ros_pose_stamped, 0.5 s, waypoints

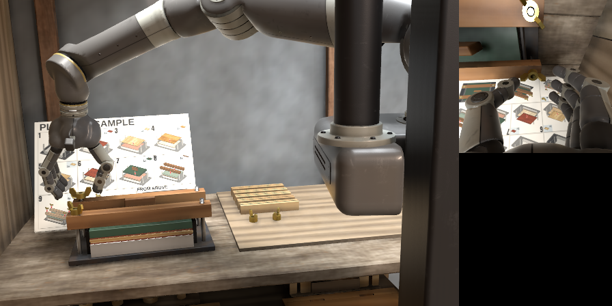R 447 699 962, 16 10 -98, -18 98 7, 62, tips 0 -43 176, 30 41 178, 0 42 178, -30 41 178. Base. Camera -628 272 1265, 98 6 -21, 5 -100 -3
pose: {position: {x: 0.4473, y: 0.6989, z: 0.9621}, orientation: {x: -0.085, y: 0.992, z: 0.044, w: 0.087}}
gripper: {position: 0.0620}
thumb: {thumb_x: 0.0000, thumb_y: -0.0433, thumb_z: 0.1761}
index: {index_x: 0.0303, index_y: 0.0411, index_z: 0.1779}
middle: {middle_x: 0.0000, middle_y: 0.0420, middle_z: 0.1780}
ring: {ring_x: -0.0303, ring_y: 0.0415, ring_z: 0.1780}
base: {forward: 0.0000, left: 0.0000, turn_left: 0.000}

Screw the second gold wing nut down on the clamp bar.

pose: {position: {x: 0.4246, y: 0.7057, z: 0.9721}, orientation: {x: -0.086, y: 0.976, z: 0.185, w: 0.081}}
gripper: {position: 0.0624}
thumb: {thumb_x: 0.0000, thumb_y: -0.0440, thumb_z: 0.1762}
index: {index_x: 0.0303, index_y: 0.0413, index_z: 0.1778}
middle: {middle_x: 0.0000, middle_y: 0.0417, middle_z: 0.1776}
ring: {ring_x: -0.0303, ring_y: 0.0417, ring_z: 0.1780}
